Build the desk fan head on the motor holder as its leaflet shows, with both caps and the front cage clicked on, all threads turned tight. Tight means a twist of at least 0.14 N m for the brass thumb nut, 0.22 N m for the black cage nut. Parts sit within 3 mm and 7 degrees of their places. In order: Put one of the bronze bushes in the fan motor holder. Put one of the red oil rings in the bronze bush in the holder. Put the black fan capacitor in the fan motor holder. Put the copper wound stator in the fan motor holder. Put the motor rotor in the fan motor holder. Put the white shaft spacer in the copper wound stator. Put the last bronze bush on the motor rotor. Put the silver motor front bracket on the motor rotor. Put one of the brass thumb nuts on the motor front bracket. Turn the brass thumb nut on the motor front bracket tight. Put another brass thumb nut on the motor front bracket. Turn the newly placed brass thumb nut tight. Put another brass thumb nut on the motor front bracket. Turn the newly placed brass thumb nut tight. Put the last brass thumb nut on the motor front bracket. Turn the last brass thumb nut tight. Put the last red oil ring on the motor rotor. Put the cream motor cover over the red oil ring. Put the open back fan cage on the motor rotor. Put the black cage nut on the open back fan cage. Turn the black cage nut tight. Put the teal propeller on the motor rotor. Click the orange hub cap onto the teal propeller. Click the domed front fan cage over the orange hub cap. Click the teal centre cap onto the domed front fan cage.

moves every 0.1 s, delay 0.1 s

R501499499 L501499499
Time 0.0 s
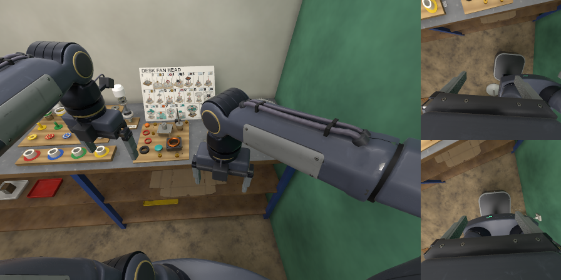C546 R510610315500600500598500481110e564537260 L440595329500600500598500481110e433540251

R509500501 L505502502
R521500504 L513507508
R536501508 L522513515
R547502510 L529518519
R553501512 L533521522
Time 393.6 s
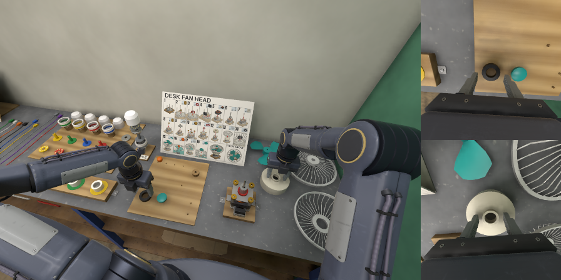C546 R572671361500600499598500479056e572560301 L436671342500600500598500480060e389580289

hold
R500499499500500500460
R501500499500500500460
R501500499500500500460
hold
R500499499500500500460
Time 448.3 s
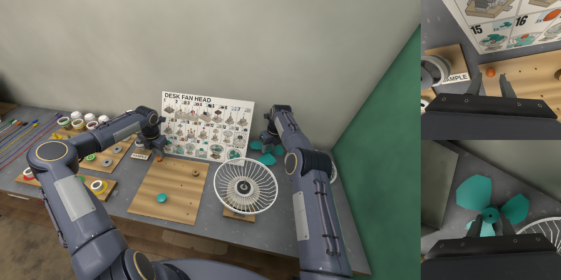C546 R573676402500600500595500532039e568604325 L441671390500600500589500455040e404596322

R499454489500504500500
R497450483500507500500
R495446479500508500500
R493447476500508500500
R490449473500508500500
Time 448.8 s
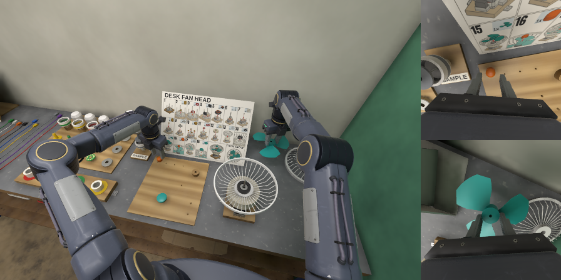C546 R572654396500600500597500523039e568583318 L441671390500600500589500455040e404596322

R487452470499508500500
R484458466499508501500
R479462462500508501500e491460466
R475470458500508500500
R472477455499508500500
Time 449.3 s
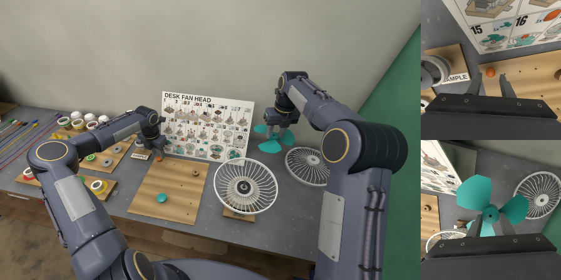C546 R564630380500600501600500508039e566560302 L441671390500600500589500455040e404596322

R470487454499508500500
R468494453499508500500
R467498453499508500500
R466500452500508500500
R466504452500508500500
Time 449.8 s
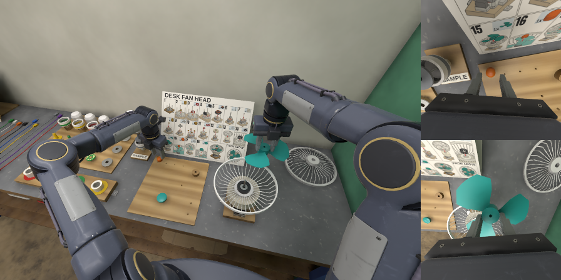C546 R548624356500600500600500493039e563545282 L441671390500600500589500455040e404596323

R468507454500507501500
R475512464499506501500
R483516475499505500500
R491516486500503500500
R497512494
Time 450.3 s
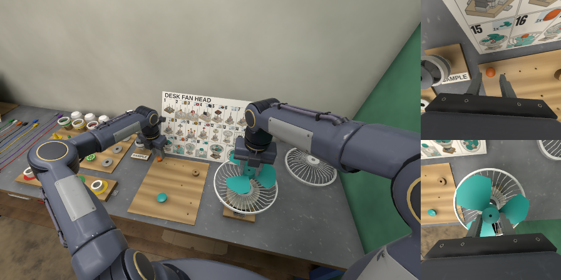C546 R533629336500600500598500481039e561540270 L442671390500600500589500455040e405596323

hold
R502501499
hold
hold
hold
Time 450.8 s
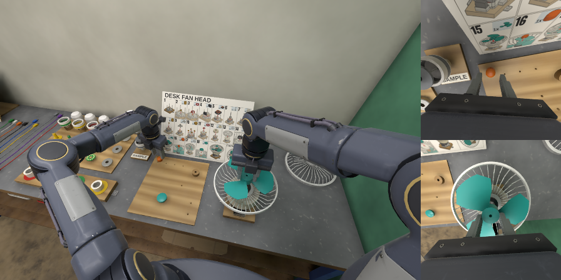C546 R532632335500600500598500480039e561540270 L442671390500600500589500455040e405596323

hold
R500499500
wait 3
R501501499
R501503499
R501504499
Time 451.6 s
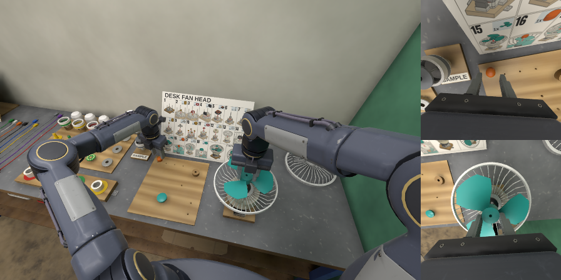C546 R532633335500600500598500480039e561540270 L442671390500600500589500455040e405596323

R501504499
hold
hold
hold
R501506499
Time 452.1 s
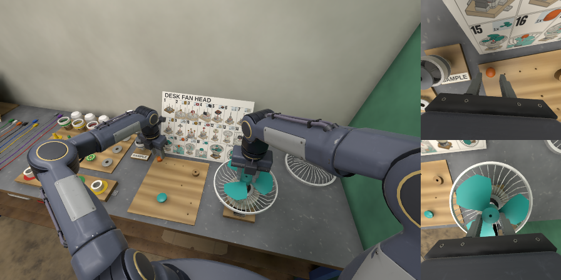C546 R532634335500600500598500480039e560540271 L442671390500600500589500455040e405596323

R501513499
R501516499
R501514499
R501510499
R500507499
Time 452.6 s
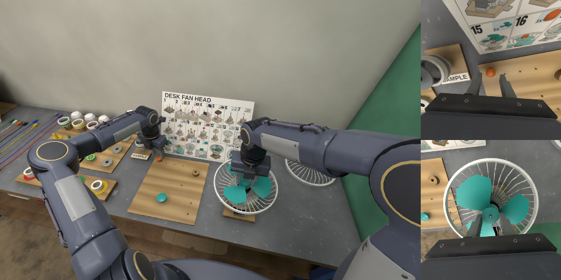C546 R532641335500600500598500480039e559541274 L442671390500600500589500455040e405596323

hold
R501501498
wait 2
R501500499500500500510
R501500499500500500509
hold
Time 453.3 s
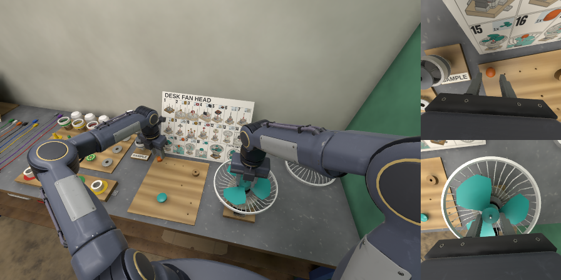C546 R532642335500600500598500480039e559541274 L442671390500600500589500455040e405596323

hold
hold
hold
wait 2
R500488499 L500509499
R502477500 L500519499
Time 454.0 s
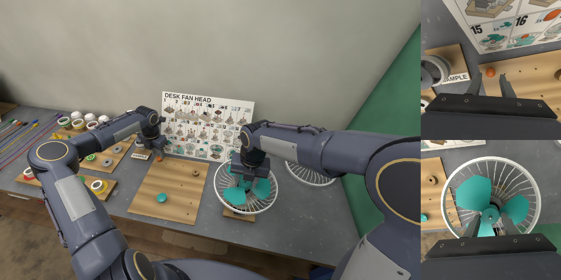C546 R532642335500600500598500480048e559541274 L442671390500600500589500455040e405596323

R511475504 L500519499
R522480510500500500518 L501512499
R534486517 L501505499
R543491522 L501501499500500500460
R548494524
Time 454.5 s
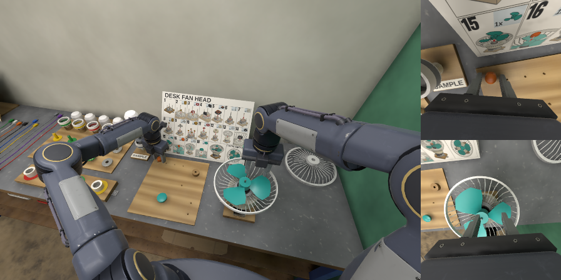C546 R543632341500600500598500480048e563540272 L441679390500600500589500455040e405600324

R548496524
R547497524
R549498525
R549499525
R549500525
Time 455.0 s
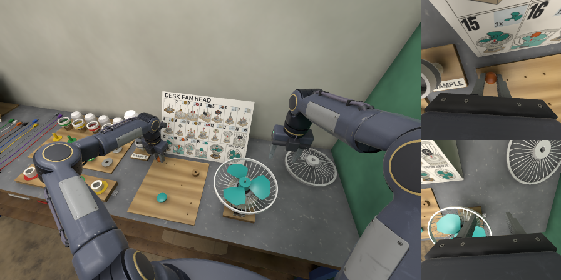C546 R568630355500600500598500480066e569545280 L441679390500600500589500455025e404600324

R548501525
R548502525
R548504524
R548507524
R547512524
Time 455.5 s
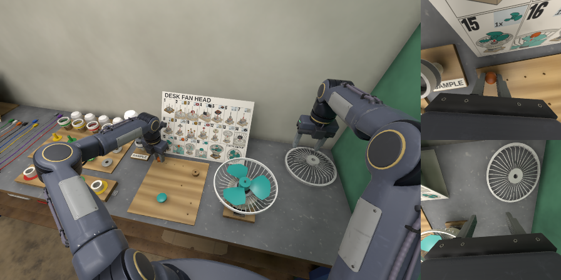C546 R593632369500600500598500480066e577554292 L441679390500600500589500455025e404600324

R544517523
R542525521
R538531519
R531539515
R523545512
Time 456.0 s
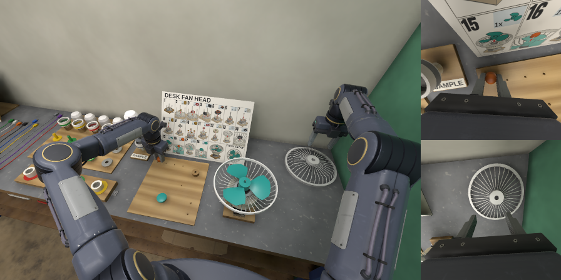C546 R615644381500600500598500480066e586573307 L441679390500600500589500455025e404600324

R512542506
R506535502
R502523500
R500514499
R500505499
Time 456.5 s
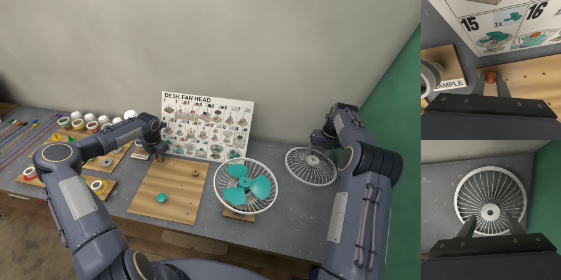C546 R620663384500600500598500480066e590586313 L441679390500600500589500455025e404600323

hold
hold
L500486499e500497499
L500471499e501489497
L502457498e503481496
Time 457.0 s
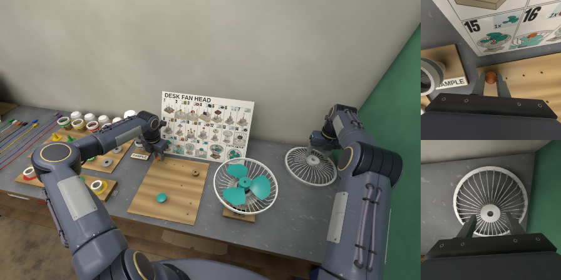C546 R620664384500600500598500480066e590587313 L441675390500600500590500455025e404599323

L506450496e505477495
L510448493e507475495
L514449490e508475494
L520451487e510476495
L526456484e511478496
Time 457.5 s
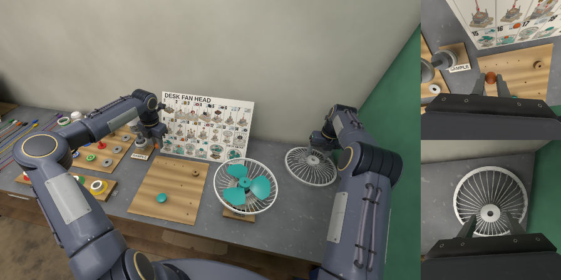C546 R620664384500600500598500480066e590587313 L446649387500600500590500455025e406587319

L532462481e512480497
L536467478e513482498
L540473475e514485500
L542480473e514488502
L544486472e516490504
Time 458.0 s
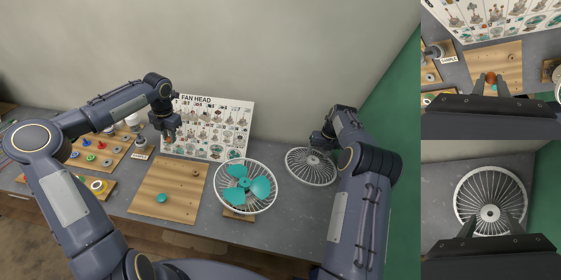C546 R620664384500600500598500480066e590587313 L465631376500600500590500455025e412575317

L545490472e518491506
L547494472e520494509
L547497471e521495510
L546499471e523497511
L547499471e526498512
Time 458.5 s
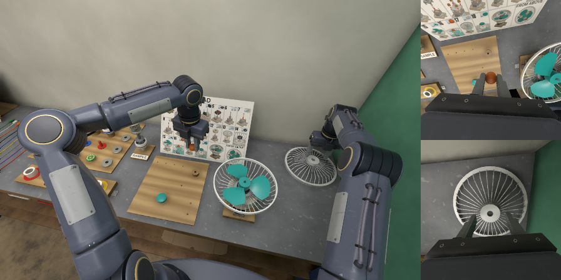C546 R620664384500600500598500480066e590587313 L489628362500600500590500455025e421571320

L547500471e528499513
L545501472e530499513
L546502471e534500513
L546503472e536502512
L546505472e538503511
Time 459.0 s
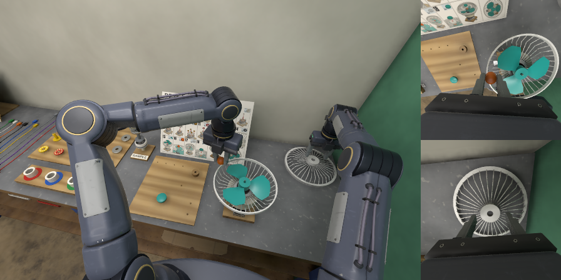C546 R620664384500600500598500480066e590587313 L514629347500600500590500455025e437569326

L543507473e538504510
L533512479e530505508
L522515485e521507507
L510513493
L502509498
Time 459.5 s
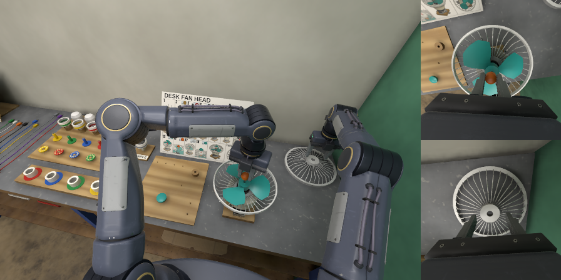C546 R620664384500600500598500480066e590587313 L532635337500600500589500455025e453571331

L499505499
hold
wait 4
L498500500
hold
hold
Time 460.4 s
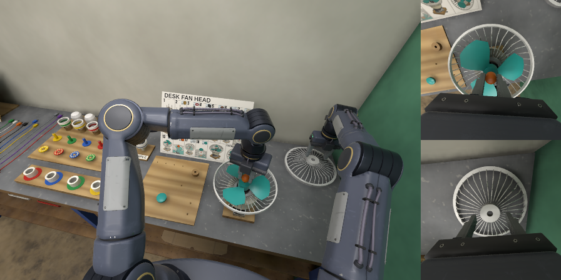C546 R620664384500600500598500480066e590587313 L532637337500600500590500455025e454572332

hold
L499500498
hold
L499502498
L499504499
L499505499
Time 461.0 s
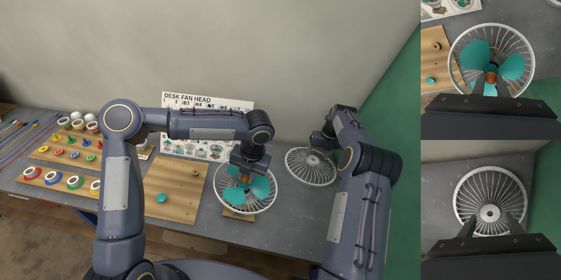C546 R620664384500600500598500480066e590587313 L532638337500600500589500455025e454572332

L499504499
L499505499
L499504499
L499503499
hold
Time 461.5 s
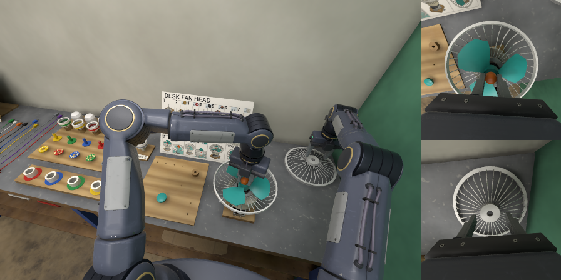C546 R620664384500600500598500480066e590587313 L532640336500600500589500455025e454573332

hold
L499503500
L499506499
L499506499
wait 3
R499499499 L498501499
L498497499
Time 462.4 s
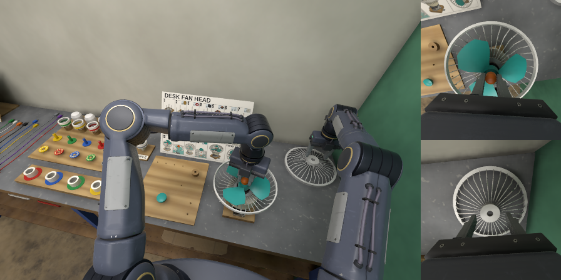C546 R620664384500600500598500480066e590587313 L532640337500600500589500455025e454573332

L499496499
hold
hold
hold
L499498499
L499500499500500500510
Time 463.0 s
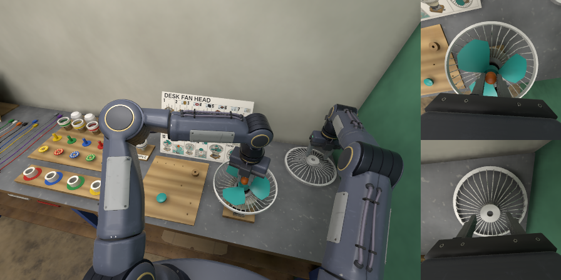C546 R620664384500600500598500480066e590586313 L532640336500600500589500455025e454573332

L499500499500500500509
hold
hold
hold
hold
R499509499 L499488499e500500500
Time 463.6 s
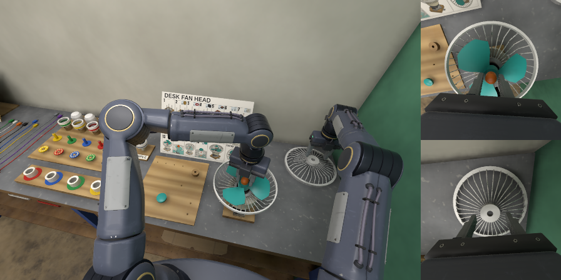C546 R620664384500600500598500480066e590587313 L532640337500600500589500455034e454573332

R498518499 L497477499
R498519498 L488475500500499500500
R499511499 L477479500500498500522
R499504499 L463485500500497500500
R499501499500500500460 L453490501500497500500e457491483
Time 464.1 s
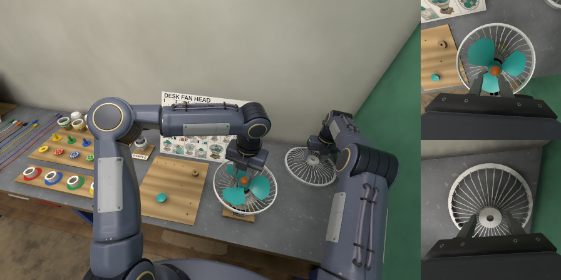C546 R620671384500600500598500480066e590589314 L527631337500600500590500457034e449569329

R499499499500500500460 L447494501500497500500e454493480
R499499499500500500460 L445496502500496501500e454492475
L447498501500496501500e458492472
R500499498500500500460 L447499501500496500500e460493468
R500499499500500500490 L447501501500496500500e463493465
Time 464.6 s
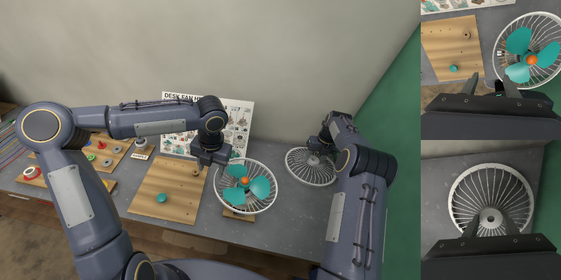C546 R620671384500600500598500480052e591590314 L500628338500600500593500463056e425564316

R499499499500500500490 L447503502500496501500e468495464
R499499499500500500490 L447508502500496501500e471497464
L450514501500496500500e475500468
R500499499 L453522501499496500500e478504475
L456530501500496501500e480508481
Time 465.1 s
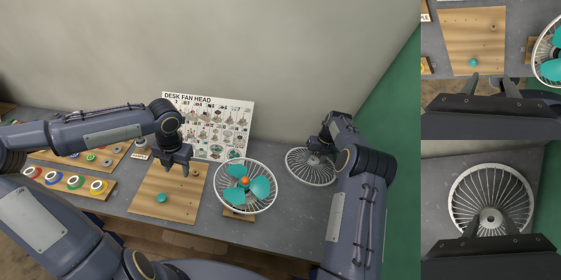C546 R620671384499600500598501480051e591590314 L473631339501600501595500469056e408561296

L466538500500496501500
L473543500500496500500
L480548500500496500500e486519509
L486549499500497500500e488523516
L493542499500497500500e492521518
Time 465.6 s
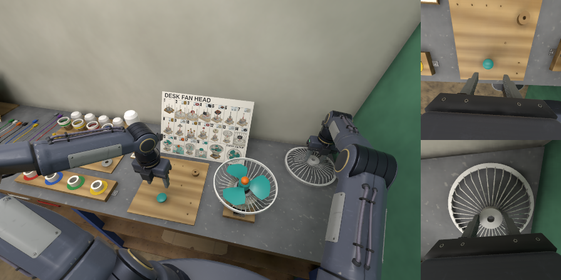C546 R620671384500600500598500480051e591590314 L455653340500600500597500477056e399568292

L497534499e495518516
L500523499501499501500e498513513
L500512499
L500504499
hold
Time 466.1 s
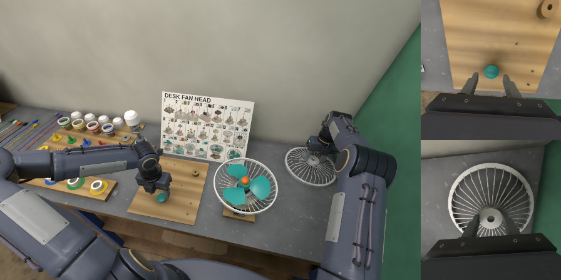C546 R620671384500600500598500480051e591590314 L453669339500600500598500479056e396576299

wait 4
R499499499
hold
hold
L500500499
hold
R500492498
R500478498
R498463498
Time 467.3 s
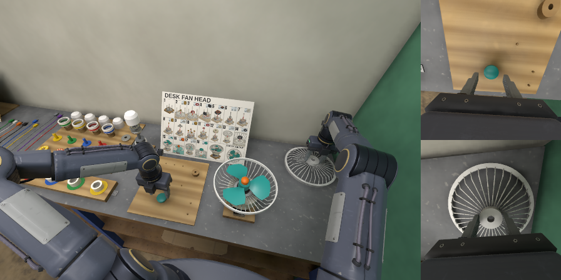C546 R620670384500600500598500480051e591589314 L453669339500600500598500479056e396576299

R496450498
R493445495
R489446493
R484447490
R478450487
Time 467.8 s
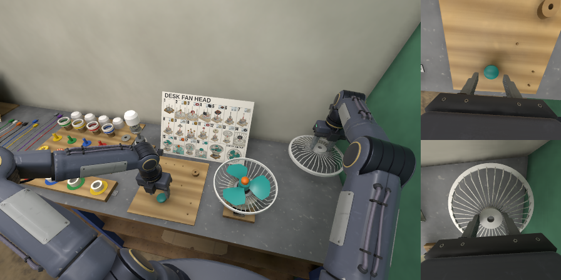C546 R617646382500600500598500480051e588578310 L453669339500600500598500479056e396576299

R473456484
R467461481e480467480
R462467479
R456473476500500500500
R455481475
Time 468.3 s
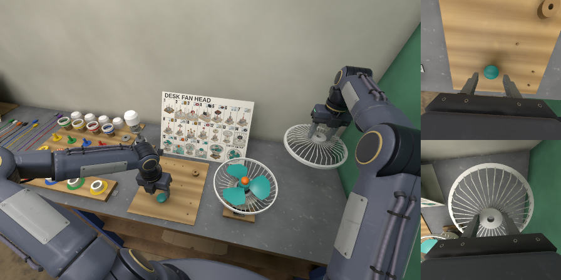C546 R601624374500600500598500480051e579560298 L454669340500600500598500479056e396576299

R453487474
R451491473
R452495474
R452498474
R451500473
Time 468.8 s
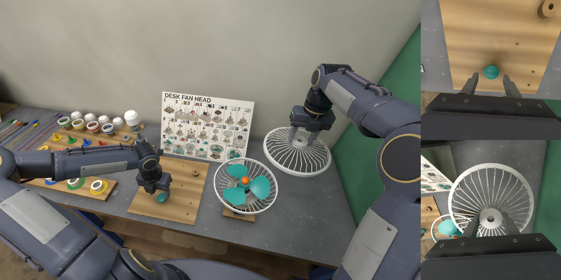C546 R576618361500600500598500480051e571546283 L454669340500600500598500479056e396576299

R451500473
R451500473
R451502473
R452503473
R456506475
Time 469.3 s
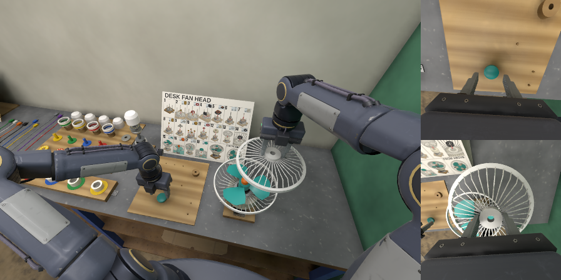C546 R550619347500600500598500480051e566541272 L454669340500600500598500479056e396576299

R461510478
R471516483
R486520491
R497519497
R501514499
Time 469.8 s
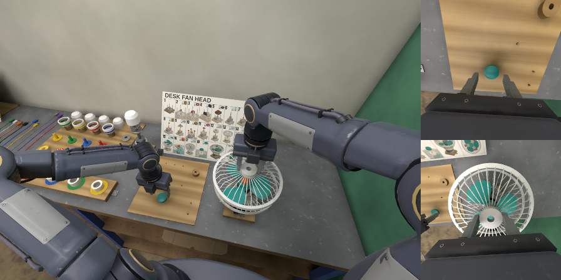C546 R533626337500600500598500480051e562539270 L454669340500600500598500479056e396576300

R501507499
hold
R501500499
hold
hold
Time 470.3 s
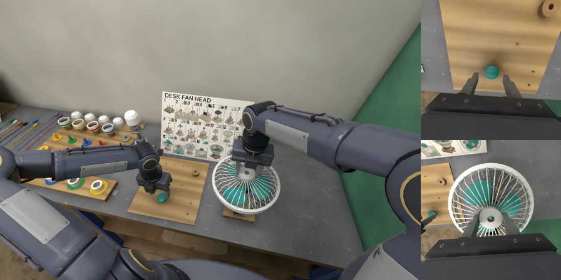C546 R532630337500600500598500480051e561540271 L454669340500600500598500479056e396576299

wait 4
R502501499
R502504499
R502506498
R501506498
hold
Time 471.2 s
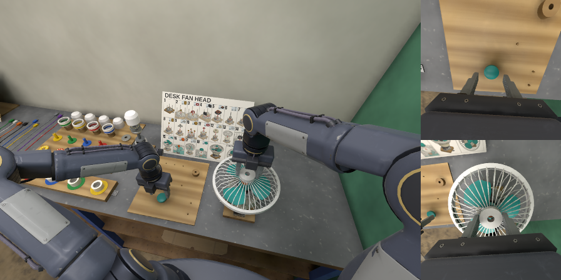C546 R533632337500600500598500480051e561540272 L454669340500600500598500479056e396576299

R501501499
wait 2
R501502499
R501505499
R501507499
R501509499
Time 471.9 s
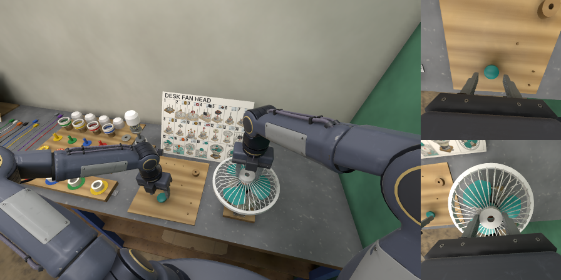C546 R533633338500600500598500480051e561540272 L454669340500600500598500479056e396576300

R501512499
R501514499
R501513499
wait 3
R501508499
R501504498
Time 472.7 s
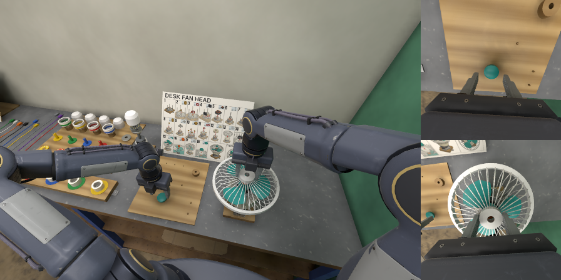C546 R533633338500600500598500480051e561540273 L454670340500600500598500479056e396576300

R501499498
R501496498
R501495499
hold
hold
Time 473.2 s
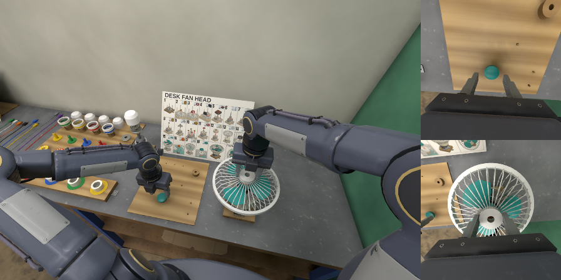C546 R533633337500600500598500480051e561540272 L454669340500600500598500479056e396576299

hold
R501497499
R501499499500500500511
hold
hold
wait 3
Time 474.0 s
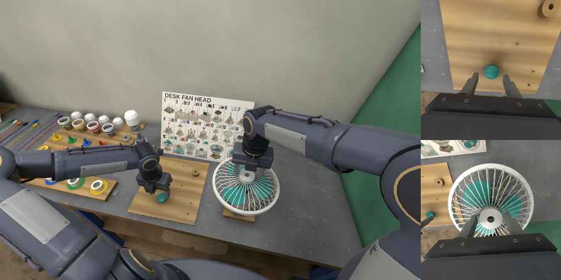C546 R533633338500600500598500480062e561540272 L454669340500600500598500479056e396576299

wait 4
R500500498
hold
hold
hold
R501490499 L501509499
R503482499 L501518499
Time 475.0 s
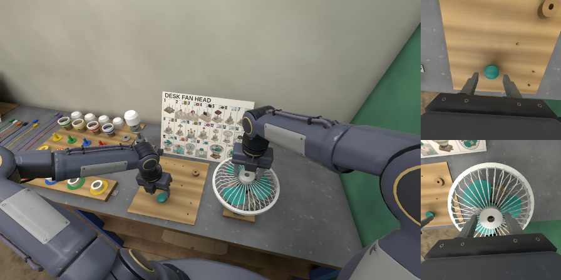C546 R533633337500600500598500480062e561540272 L454669340500600500598500479056e396576299

R514482499 L501518499
R527488499 L501512499
R541491499 L501506499
R548493499 L501501499500500500460
R553494499 L501500499500499500460
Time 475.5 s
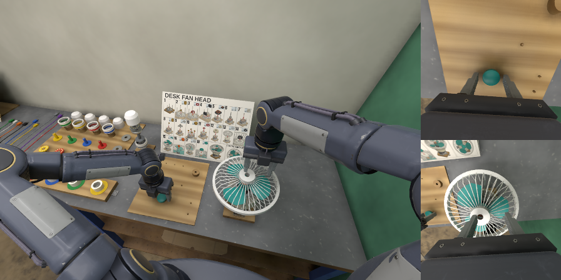C546 R543626337500600500598500480062e566539268 L454677340500600500598500479056e396580303

R554495499 L500499499500499500460
R554495499 L500499499
R553495499 L500499499500500500460
R552496499 L501499499500500500490
R554497499 L500499499500500500490
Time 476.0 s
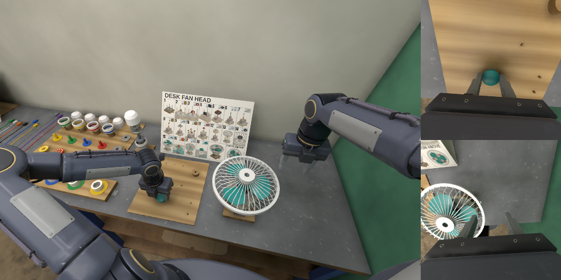C546 R570624338499600500598500480062e575540264 L454677340500600500598500480038e396580303

R553497499 L500499499500500500490
R554496499
R551497500e505504508
R549497499
R540498499
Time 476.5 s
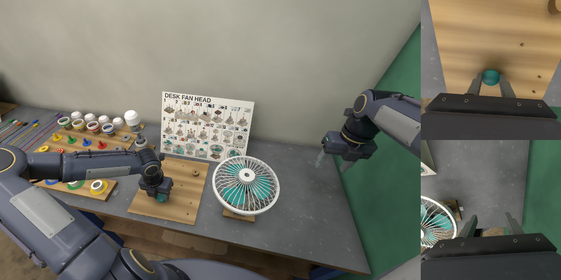C546 R599622338499600500598501480062e580541265 L454677340500600500598500480038e396580303

R531498499
R517499499
L500500499
hold
hold
